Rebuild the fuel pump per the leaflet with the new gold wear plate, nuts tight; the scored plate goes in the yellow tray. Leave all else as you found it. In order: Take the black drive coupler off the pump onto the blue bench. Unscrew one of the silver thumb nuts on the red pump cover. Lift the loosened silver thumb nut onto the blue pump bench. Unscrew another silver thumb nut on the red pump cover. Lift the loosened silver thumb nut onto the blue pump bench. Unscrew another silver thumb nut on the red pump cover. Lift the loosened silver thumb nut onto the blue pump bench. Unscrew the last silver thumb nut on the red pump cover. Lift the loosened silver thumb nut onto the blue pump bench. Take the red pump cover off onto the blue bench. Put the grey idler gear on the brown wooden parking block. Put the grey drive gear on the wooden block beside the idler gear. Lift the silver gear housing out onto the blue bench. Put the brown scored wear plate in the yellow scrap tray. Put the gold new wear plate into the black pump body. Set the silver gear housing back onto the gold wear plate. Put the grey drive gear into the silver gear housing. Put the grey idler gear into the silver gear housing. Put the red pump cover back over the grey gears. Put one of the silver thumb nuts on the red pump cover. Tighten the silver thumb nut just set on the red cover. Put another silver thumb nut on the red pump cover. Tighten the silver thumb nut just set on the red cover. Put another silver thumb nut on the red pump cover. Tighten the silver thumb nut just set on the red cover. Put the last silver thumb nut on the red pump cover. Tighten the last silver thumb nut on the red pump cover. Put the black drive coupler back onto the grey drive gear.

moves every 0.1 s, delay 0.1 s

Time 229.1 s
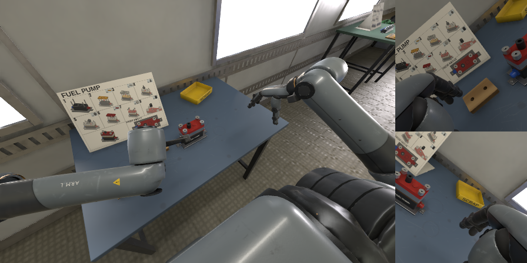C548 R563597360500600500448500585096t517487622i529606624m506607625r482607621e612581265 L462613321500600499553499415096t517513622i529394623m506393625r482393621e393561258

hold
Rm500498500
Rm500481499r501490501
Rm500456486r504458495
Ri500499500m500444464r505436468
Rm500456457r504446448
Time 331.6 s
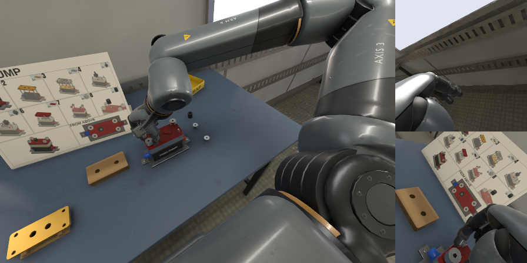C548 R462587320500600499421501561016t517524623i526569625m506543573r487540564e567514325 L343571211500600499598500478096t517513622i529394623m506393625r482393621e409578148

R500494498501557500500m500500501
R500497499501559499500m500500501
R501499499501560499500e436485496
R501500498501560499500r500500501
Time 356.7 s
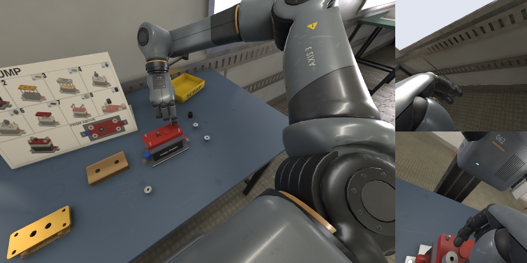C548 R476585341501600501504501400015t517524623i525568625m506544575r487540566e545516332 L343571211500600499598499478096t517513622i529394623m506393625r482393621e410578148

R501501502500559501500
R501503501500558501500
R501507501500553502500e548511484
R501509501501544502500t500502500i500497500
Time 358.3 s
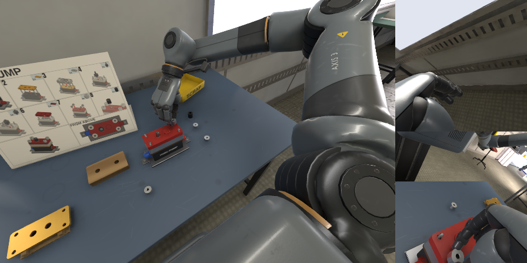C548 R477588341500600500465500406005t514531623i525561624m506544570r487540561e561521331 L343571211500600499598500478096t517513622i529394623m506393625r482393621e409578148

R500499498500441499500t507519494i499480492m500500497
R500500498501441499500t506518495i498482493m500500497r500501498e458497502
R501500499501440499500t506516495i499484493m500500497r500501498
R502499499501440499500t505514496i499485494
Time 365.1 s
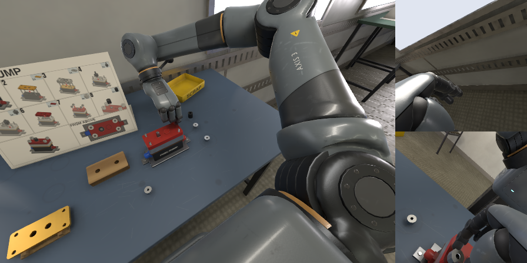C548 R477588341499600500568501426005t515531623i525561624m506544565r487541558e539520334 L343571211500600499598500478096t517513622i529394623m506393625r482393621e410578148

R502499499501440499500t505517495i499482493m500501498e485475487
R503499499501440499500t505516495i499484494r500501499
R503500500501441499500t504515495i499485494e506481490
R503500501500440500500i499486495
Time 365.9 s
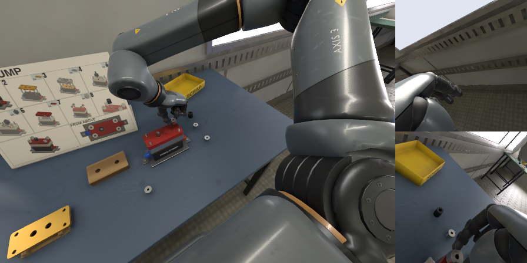C548 R478588341500600499559501581007t516529623i525560624m506545563r486543556e543507327 L343571211500600499598499478096t517513622i529394623m506393625r482393621e410578148

R501500502500440501500i498479491
R501500502500441501500t505522492
R500499501500441501500
R500499501500446501500t505520493i498479491
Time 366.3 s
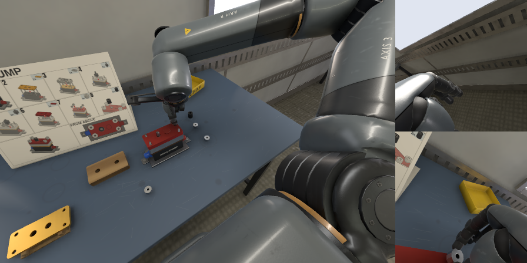C548 R478587342501600499474501597006t515531623i525561625m506545563r486543556e567511323 L343571211500600499598499478096t517513622i529394623m506393625r482393621e410578148

R500499501500455501500t505519494i498480492
R500497501500475501500t505517495i499481492
R501495501500494501500i498482493
R501493500500505501500t503516495i498483493
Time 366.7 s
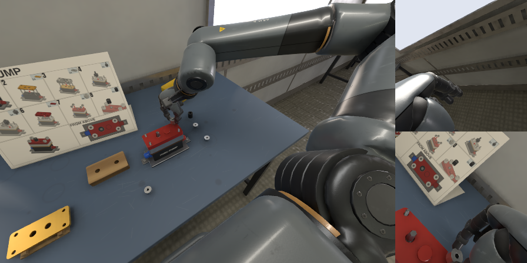C548 R478587342501600500430501571006t516530623i525561625m506545563r486543556e582519318 L343571211500600499598500478096t517513622i529394623m506393625r482393621e409578148

R500493500500508501500i499484494
Rt503515496
R500499500500502500500t504516495
Rt504517495i498483493
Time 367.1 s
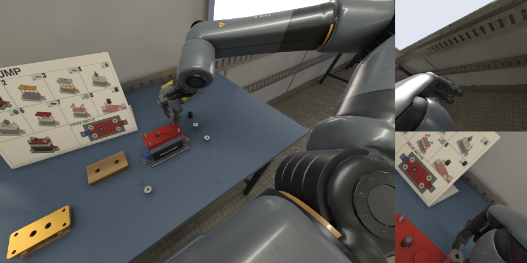C548 R478585343500600500435500576007t516530623i525561625m506545563r486543556e582519318 L343571211500600499598500478096t517513622i529394623m506393625r482393621e410578148

hold
hold
Rt504519494i498482492
R500497499500503500500t504520494i498481492
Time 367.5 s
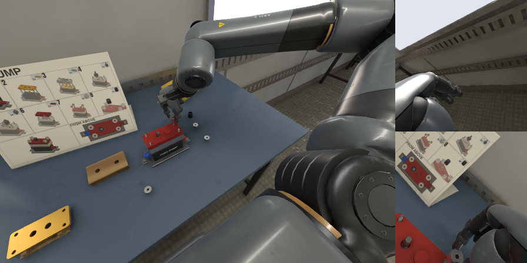C548 R478585343500600500436500577007t516530623i525561625m506545563r486543556e581518318 L343571211500600499598500478096t517513622i529394623m506393625r482393621e410578148

R500491499500508500500t504520493
R501486500500514500500t505522493i498480492e493489499
R502482501500520500500
R507485503500525500500i498480491
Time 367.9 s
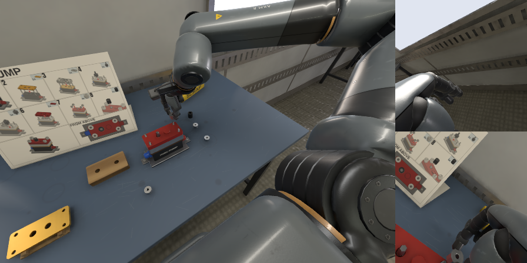C548 R478580343500600499448500586006t515530623i525561625m506545563r486543556e580516318 L343571211500600499598500478096t517513622i529394623m506393625r482393621e409578148

R515495506500527499500t505520493i498480491
R524505510500531499500t505517494i499482492
R532516513501536499500t505516495i499483493
R535524515501539499500
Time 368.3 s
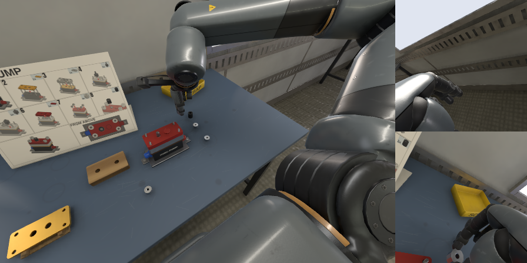C548 R486580346500600499490501599006t516530623i525561624m506545563r486543556e577513319 L343571211500600499598500478096t517513622i529394623m506393625r482393621e410578148

R536529515500540499500t504520493i498481492e491501507
R536531515500539499500t504522492i498479491e490502508
R535531515500537499500e491505509
R531530513500532499500t505522492
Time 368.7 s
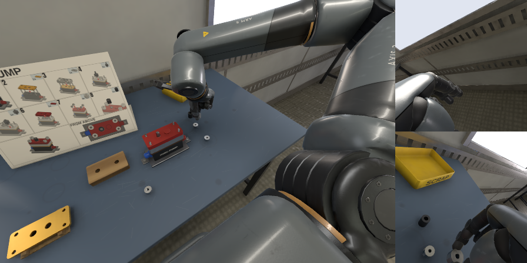C548 R501592352500600500546500589006t516530623i525561624m506545563r486543556e574515321 L343571211500600499598500478096t517513622i529394623m506393625r482393621e410578148

R526527510500527499500
R517526507500519499500
R509528504500510499500
R504528501t503511497i499489496
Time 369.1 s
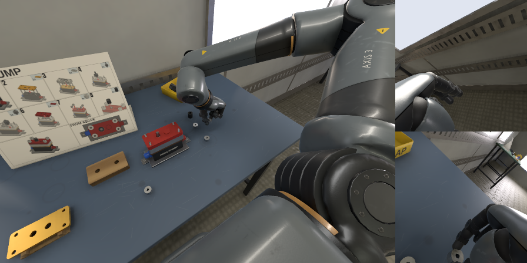C548 R511604356501600499574500567006t515531623i525561624m506545563r486543556e571518325 L343571211500600499598500478096t517513622i529394623m506393625r482393621e409578148

R501521500t500499500i500499500
R500512500i500501500
R500504500t500499500i500501500
Rt500499500i500502500
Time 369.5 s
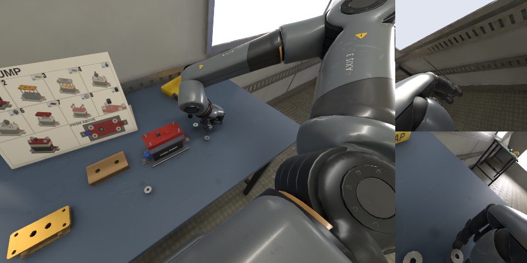C548 R511612356501600499575500566009t515528623i525563625m506545563r486543556e568521328 L343571211500600499598500478096t517513622i529394623m506393625r482393621e410578148

Rt500498500i500502500
Rt501495500i501506500m500499504r500499504
R500500500m500498507r500499505
Rm500498508r500499505
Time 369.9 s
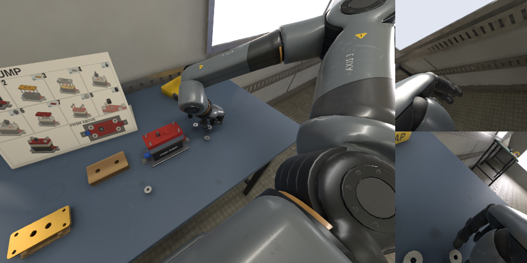C548 R511612356501600499575500566014t516525623i525567625m506544565r487542558e568521328 L343571211500600499598500478096t517513622i529394623m506393625r482393621e410578148

Rt501499501i500501500m500500507r500499506
R500495500m500501505r500499505
R500487500r500499504
R498476498500497500500t500494500i500506500m500500502
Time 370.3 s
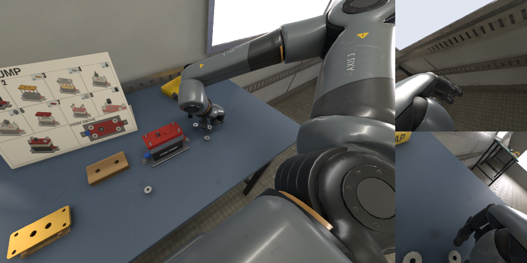C548 R511610356501600499575500566017t517523624i526569625m506544573r487541565e568520328 L343571211500600499598500478096t517513622i529394623m506393625r482393621e410578148

R494465495500493500500t500489500i501511500m500500501r500500501e510488489
R486458491500487500500t500484500i501516500r500500501
R478456486500479500500t500485500i501514500
R470460481500471500500
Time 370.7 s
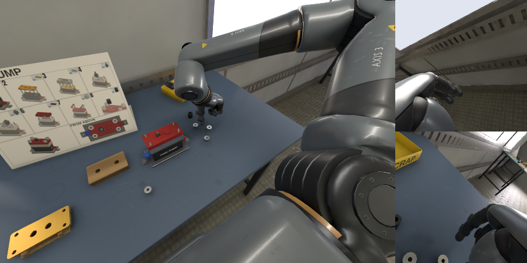C548 R507595354501600500564500577035t517511624i527582625m506544575r487540566e572516323 L343571211500600499598500478096t517513622i529394623m506393625r482393621e410578148

R466468478500467500500
R463479477500463500500
R460490476499460501500i500501500e498495497
R459498475499460501500e495495499
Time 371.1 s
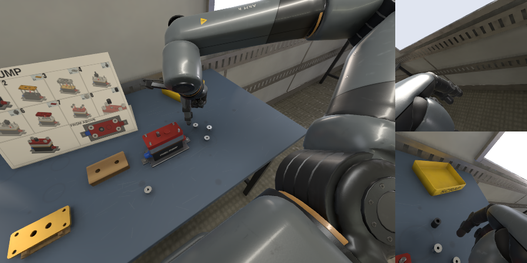C548 R492583344501600500517500599045t516504624i527588625m506544575r487540567e574513320 L343571211500600499598500478096t517513622i529394623m506393625r482393621e410578148

R460502475499461501500e493497502
R464503478500465501500
R471502482500471501500
R478502486499478501500
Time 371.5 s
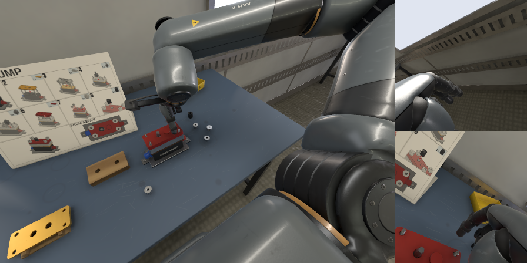C548 R475583334501600501463500593046t516504624i527588625m506544575r487540567e571511321 L343571211500600499598500478096t517513622i529394623m506393625r482393621e410578148

R485501491499485501500
R492502495499492501500
hold
R499500500
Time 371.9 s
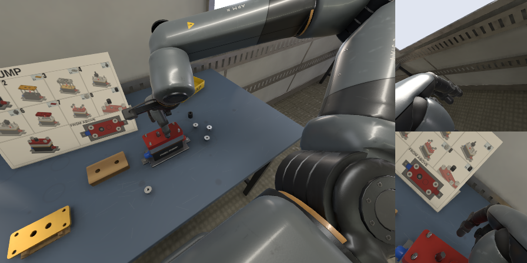C548 R470583330501600500446500584046t516504624i527588625m506544575r487540567e569511322 L343571211500600499598500478096t517513622i529394623m506393625r482393621e410578148

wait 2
Ri500501500m500500501
Rt500496500i501505500m500501511
Rt500490500i501512500m500515534
Rt500486499i501515499m500537546
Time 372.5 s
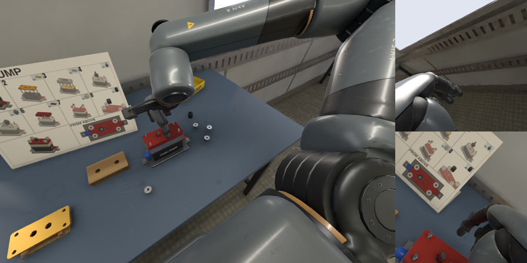C548 R470583330500600500446500584049t516502624i528591625m506544581r487540567e569511322 L343571211500600499598500478096t517513622i529394623m506393625r482393621e410578148

Rt501487498m500558538
Ri501506498m500550518
Rm500531503
Rm500512499
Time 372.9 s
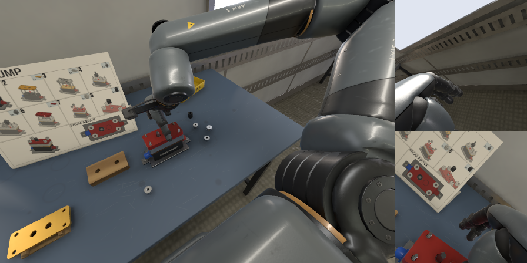C548 R470583330500600500446500584096t517488622i529604624m506600626r487540567e569511322 L343571211500600499598500478096t517513622i529394623m506393625r482393621e410578148

hold
R500504500t500505502i500497500m500494500
R500510500t500511502i499492500m500489500
R500511499i499490500m500489500
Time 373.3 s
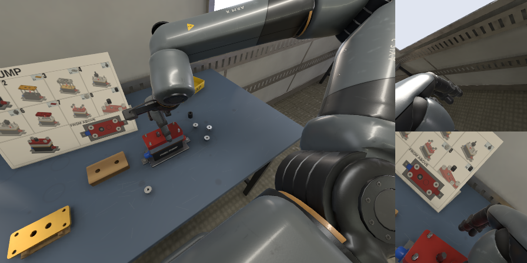C548 R469585330500600500446500584096t517489622i528599626m506603625r487540567e569512323 L343571211500600499598500478096t517513622i529394623m506393625r482393621e410578148

R500506500500499500500t500512501m500489500
Ri500500499m500496500
R500500500500501500500i500498499m500495500
R500500500500501500500t499497499i500501500m500499500
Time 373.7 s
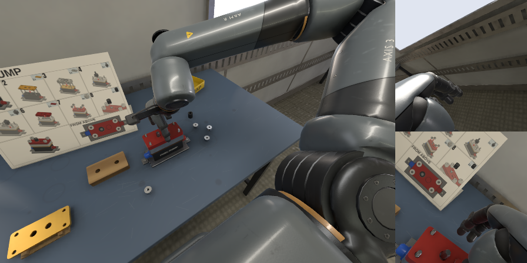C548 R470587330500600500445501584072t517503625i528592625m506592625r487540567e568512323 L343571211500600499598500478096t517513622i529394623m506393625r482393621e410578148

Rt500501500i500495500m500494499r500500499
Rt500499499i500499500m500499500r500499500
Rt500501499r500500501
Rt500501499r500500501
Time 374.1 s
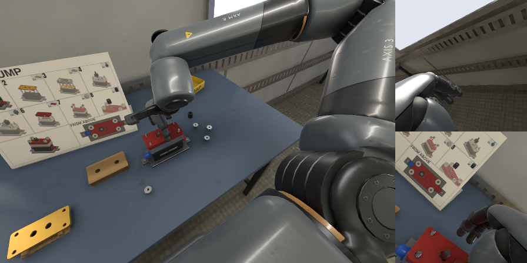C548 R469587330500600500446500584070t517503624i527589625m506588625r487540566e568512323 L343571211500600499598500478096t517513622i529394623m506393625r482393621e410578148

Rt500506500i500496500m500497499r500500499
R500502500t500502500i500499500m500500499r500500499
R500508500i500501500
R500512499i500502500m500502501r500500501
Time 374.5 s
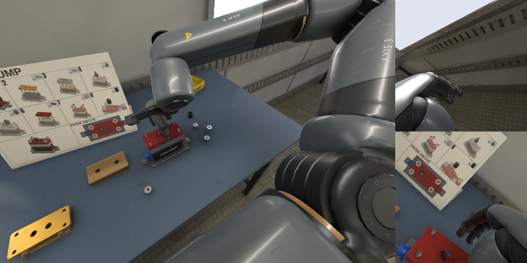C548 R469588330500600500446500584066t517506624i527587625m506588624r487540566e568512324 L343571211500600499598500478096t517513622i529394623m506393625r482393621e410578148

R500513499
R500511500t500506500i499494500m500494501e496499501
R500507501t500511500i499489500m500488500
Rt500507500i500497500m500497499r500500499
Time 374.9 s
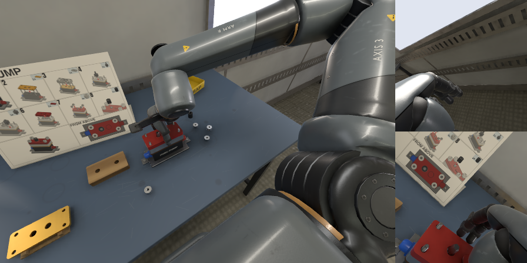C548 R469593330500600500446501584063t517507624i527586625m506587625r487540567e566512325 L343571211500600499598500478096t517513622i529394623m506393625r482393621e410578148

R500501500500499500500t500501500i500499500m500499500
Rt500507500i500497500m500496499
Rt501517498i499491499m500490498r500500497
Rt501527496i499486499m500486497
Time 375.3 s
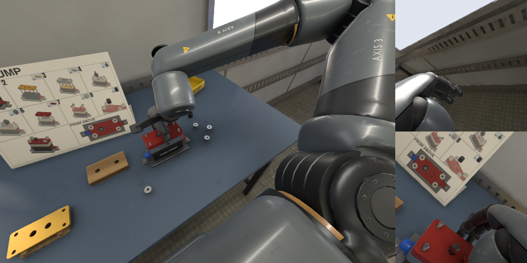C548 R469593330500600500445501583055t517511624i527583625m506583625r487540566e565512325 L343571211500600499598500478096t517513622i529394623m506393625r482393621e409578148

Rr500500497
Rt502527495i499486498m500486497r500500497
R501495500i499486498r500500497
R501488500r500500497
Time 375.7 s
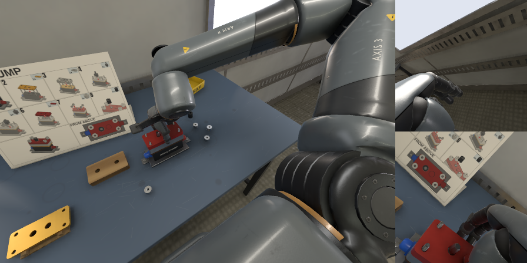C548 R469593330500600499445501584052t517513624i527581625m506582624r487540562e565512325 L343571211500600499598500478096t517513622i529394623m506393625r482393621e410578148

R500480500m500486497r500500497
R500473500
R499471504r500501498
R496475511
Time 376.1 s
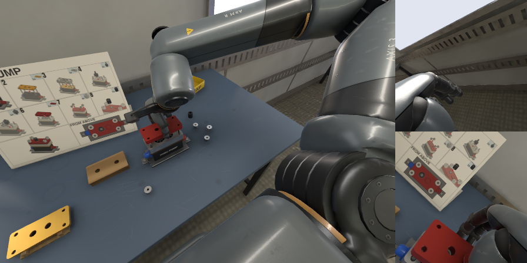C548 R469584330500600500445500584052t517513624i527581625m506581624r487540559e568512323 L343571211500600499598500478096t517513622i529394623m506393625r482393621e409578148

R492485522
R488496533r500501499
R485505544e485502509
R483513552e480504512
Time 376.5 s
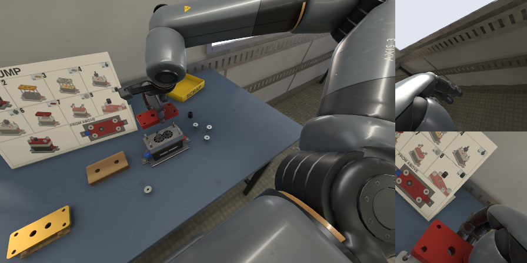C548 R465579342501600499445501584052t517513624i527581625m506581624r487541558e567512323 L343571211500600499598500478096t517513622i529394623m506393625r482393621e409578148

R483523552r500501499e477509514
R484535547500501501500
R487542539
R490545531
